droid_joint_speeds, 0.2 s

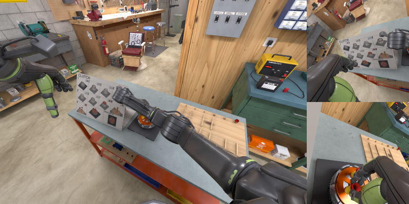R joints 63 -9 -54 43 7 -107 107, 599 -59 117, 1 -1 -100, 31 -95 1, 13, tips 16 33 124, 25 58 126, 6 63 126, -10 43 56, -22 41 51. L joints 103 53 -66 122 81 -102 65, 424 194 426, 0 -1 -100, -100 0 0, 96, tips 15 12 123, 21 -106 124, 4 -106 125, -13 -107 122, -28 -104 102. Torso joints 461. Base. Camera 106 -16 657, 72 -17 -67, -22 -97 0

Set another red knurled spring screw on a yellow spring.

[0.03, 0.78, -0.89, 1.24, 0.86, 0.39, -0.57, 0.85, -0.006, -0.055, 0.013, 0.008, 0.041, 0.007, 0.001, 0.045, 0.013, 0.000, 0.000, 0.000, 0.000, 0.000, 0.000, 0.00, -0.01, 0.00, 0.00, 0.00, 0.00, 0.00, 0.00, 0.000, 0.000, 0.000, 0.000, 0.000, 0.000, 0.000, 0.000, 0.000, 0.000, 0.000, 0.000, 0.000, 0.000, 0.000, 0.000, 0.000, 0.000, 0.00]
